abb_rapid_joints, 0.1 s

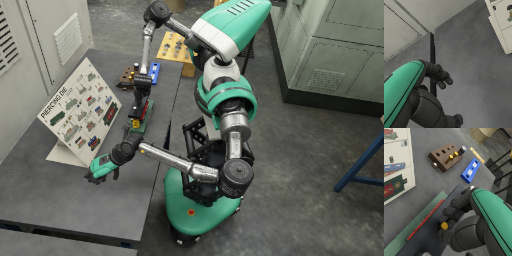R joints 128 12 -121 109 -70 97 -6, 380 -75 988, 3 1 -100, -1 -100 -1, 7, tips 15 34 124, 24 58 126, 6 55 125, -10 43 56, -22 42 51. L joints 73 83 -64 113 69 -62 34, 503 356 1004, 0 0 -100, -100 1 0, 54, tips 15 -12 124, 24 -81 126, 6 -82 126, -10 -40 66, -21 -39 59. Torso joints 270. Base. Camera 368 946 1849, -18 -69 -70, -98 14 11
T_ROB_R: MoveAbsJ [128.1,11.9,-120.8,109.4,-69.8,96.6,-6.2], vmax, fine, tool0;
T_ROB_R: g_MoveTo 6.9;
T_ROB_R: Set_thumb [15.2,34.4,124.3];
T_ROB_R: Set_index [24.2,58.0,125.5];
T_ROB_R: Set_middle [6.3,54.8,125.2];
T_ROB_R: Set_ring [-10.0,42.6,55.7];
T_ROB_R: Set_little [-22.0,41.8,50.9];
T_ROB_L: MoveAbsJ [72.8,83.1,-64.5,113.4,69.3,-61.7,33.7], vmax, fine, tool0;
T_ROB_L: g_MoveTo 54.3;
T_ROB_L: Set_thumb [14.9,-12.0,124.5];
T_ROB_L: Set_index [23.9,-80.9,125.7];
T_ROB_L: Set_middle [5.9,-81.7,125.8];
T_ROB_L: Set_ring [-9.7,-39.9,65.7];
T_ROB_L: Set_little [-21.5,-39.3,59.1];
Set_torso [270.3];
Set_base [0.0,0.0,0.0];

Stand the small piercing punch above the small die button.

T_ROB_R: MoveAbsJ [128.4,12.2,-120.7,109.6,-69.7,96.8,-6.4], vmax, fine, tool0;
T_ROB_R: g_MoveTo 9.8;
T_ROB_R: Set_thumb [15.2,32.4,124.3];
T_ROB_R: Set_index [23.2,59.5,125.6];
T_ROB_R: Set_middle [6.3,56.8,125.2];
T_ROB_R: Set_ring [-10.5,42.1,56.2];
T_ROB_R: Set_little [-21.6,41.6,50.9];
T_ROB_L: g_MoveTo 54.4;
T_ROB_L: Set_thumb [14.9,-11.3,124.5];
T_ROB_L: Set_index [23.9,-81.1,125.7];
T_ROB_L: Set_ring [-9.8,-40.3,65.8];
T_ROB_L: Set_little [-21.1,-39.4,58.7];
Set_base [0.1,0.1,0.0];
